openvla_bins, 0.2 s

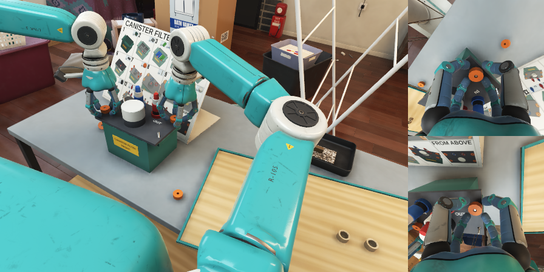R -76 -51 726, -21 70 69, 13 72 -68, 34, tips 0 -24 123, 23 0 123, 0 24 123, -24 0 123. L -274 -75 746, -7 77 63, -88 -34 32, 34, tips 0 23 123, 24 0 123, 0 -24 123, -23 0 123. Base. Camera 566, 6 -77 -63

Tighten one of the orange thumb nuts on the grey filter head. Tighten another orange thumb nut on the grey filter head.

129 128 128 140 89 92 69 128 128 128 128 128 128 128 128 128 128 128 128 128 128 128 131 87 94 68 128 128 128 128 128 128 128 128 128 128 128 128 128 128 128
